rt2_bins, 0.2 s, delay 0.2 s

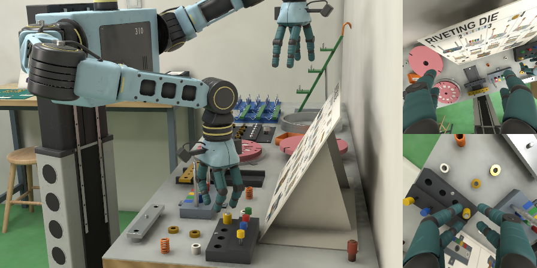R 480 -164 893, 0 0 -100, -88 48 0, 25, tips 19 -20 131, 19 21 131, -19 20 131, -19 -20 131. L 508 150 1150, 0 0 -100, 0 -100 0, 112, tips 19 66 131, 19 -66 131, -19 -66 131, -19 66 131. Base. Camera 1009 -1029 1302, -53 81 -25, 84 54 -4

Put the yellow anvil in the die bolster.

0 128 128 121 128 128 127 199 128 128 128 128 128 128 128 128 128 128 128 128 128 128 128 128 128 128 0 128 128 128 128 128 128 128 128 128 128 128 128 128 128 128
